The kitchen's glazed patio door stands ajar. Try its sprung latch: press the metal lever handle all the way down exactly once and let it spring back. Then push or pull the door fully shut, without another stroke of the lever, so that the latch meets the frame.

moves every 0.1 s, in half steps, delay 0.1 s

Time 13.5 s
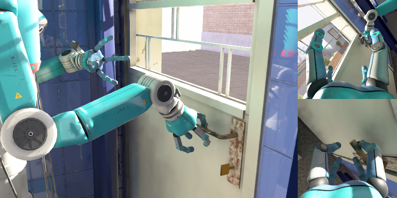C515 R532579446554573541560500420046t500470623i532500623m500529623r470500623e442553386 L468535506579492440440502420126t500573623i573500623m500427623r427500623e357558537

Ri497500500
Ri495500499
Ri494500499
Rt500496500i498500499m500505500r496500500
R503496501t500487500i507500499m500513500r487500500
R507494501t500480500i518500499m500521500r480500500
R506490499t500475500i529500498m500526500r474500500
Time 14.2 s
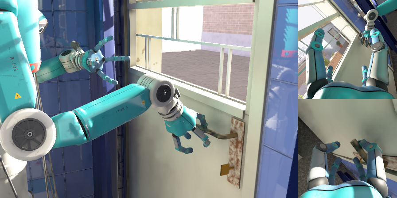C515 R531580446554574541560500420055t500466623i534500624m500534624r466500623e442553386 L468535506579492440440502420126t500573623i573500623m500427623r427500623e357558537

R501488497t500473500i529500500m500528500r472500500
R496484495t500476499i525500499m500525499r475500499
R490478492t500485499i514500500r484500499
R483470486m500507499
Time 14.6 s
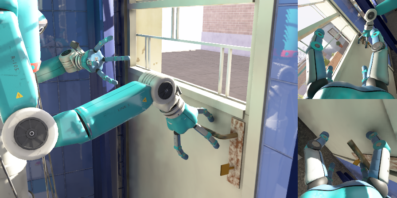C515 R532577446554573541560500420119t500433624i567500623m500566624r435500624e443553386 L468535506579492440440502420126t500573623i573500623m500427623r427500623e357558537

R477464482i501500500
R470456476
R463452471
R457454469
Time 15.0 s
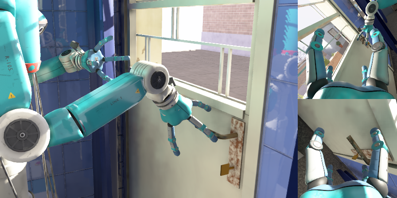C515 R527570442554573541560500420126t500427623i573500623m500573623r427500623e440553382 L468535506579492440440502420126t500573623i573500623m500427623r427500623e357558537

R456462471
R472480482
R490492493
hold
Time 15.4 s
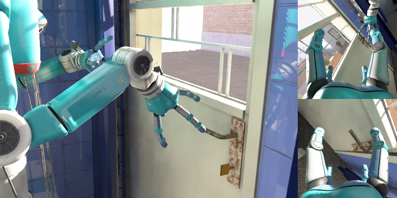C515 R519563436554573541560500420126t500427623i573500623m500573623r427500623e435552377 L468535505579492440440502420126t500573623i573500623m500427623r427500623e357558537

R501498502
hold
hold
hold
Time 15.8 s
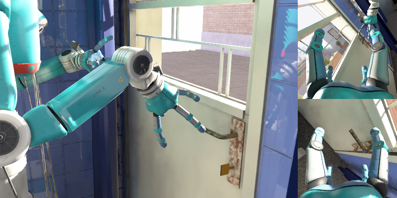C515 R519563436554573541560500420126t500427623i573500623m500573623r427500623e435552377 L468535506579492440440502420126t500573623i573500623m500427623r427500623e357558537

hold
hold
hold
hold
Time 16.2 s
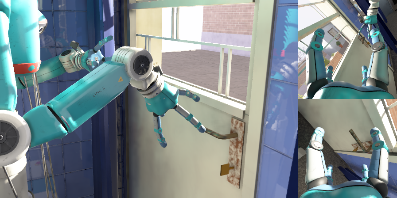C515 R519563436554573541560500420126t500427623i573500623m500573623r427500623e435552377 L468535505579492440440502420126t500573623i573500623m500427623r427500623e357558537

hold
hold
hold
hold
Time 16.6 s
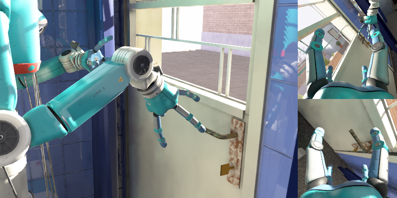C515 R519563436554573541560500420126t500427623i573500623m500573623r427500623e435552377 L468535506579492440440502420126t500573623i573500623m500427623r427500623e357558537

done
